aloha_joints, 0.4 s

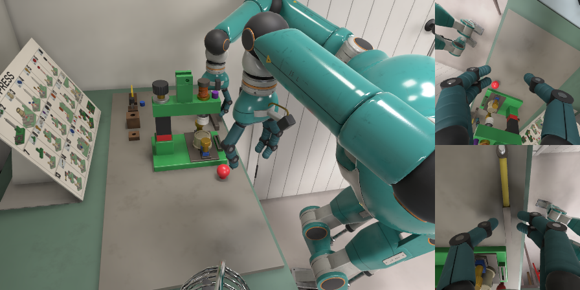R joints 134 72 -102 105 107 -76 -138, 519 -199 48, 0 0 -100, -97 -25 0, 32, tips 0 -25 145, 12 25 146, -12 24 146. L joints 144 83 -85 111 119 -99 -84, 445 222 208, 0 -1 -100, 81 58 -1, 56, tips 0 37 145, 12 -36 146, -12 -36 147. Torso joints 338. Base. Camera 522 707 599, -2 -80 -61, -100 -1 5
[2.520, 1.451, -1.483, 1.933, 2.075, -1.726, -1.473, 0.44, 0.000, 0.037, 0.145, 0.012, -0.036, 0.146, -0.012, -0.036, 0.147, 2.347, 1.257, -1.776, 1.830, 1.864, -1.323, -2.406, 0.25, 0.000, -0.025, 0.145, 0.012, 0.025, 0.146, -0.012, 0.024, 0.146, 0.338, 0.000, 0.000, 0.000]

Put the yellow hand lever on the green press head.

[2.521, 1.452, -1.482, 1.932, 2.076, -1.728, -1.473, 0.45, 0.000, 0.038, 0.146, 0.012, -0.036, 0.146, -0.012, -0.036, 0.147, 2.330, 1.250, -1.796, 1.838, 1.844, -1.289, -2.399, 0.18, 0.000, -0.021, 0.145, 0.012, 0.021, 0.146, -0.012, 0.021, 0.146, 0.337, 0.000, 0.000, 0.000]
